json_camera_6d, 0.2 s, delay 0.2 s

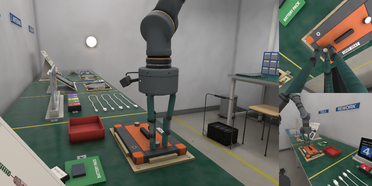R 47 130 531, 0 98 22, -43 -20 88, 27. Base. Camera 286, 0 -98 -22
{"arm": {"position": [0.047, 0.130, 0.531], "rotation": [-0.904, 0.092, -0.417, -0.427, -0.198, 0.882], "gripper": 0.027}, "base": [0.000, 0.000, 0.000]}

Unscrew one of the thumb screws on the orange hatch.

{"arm": {"position": [0.047, 0.130, 0.531], "rotation": [-0.918, 0.088, -0.386, -0.396, -0.207, 0.895], "gripper": 0.006}, "base": [0.000, 0.000, 0.000]}
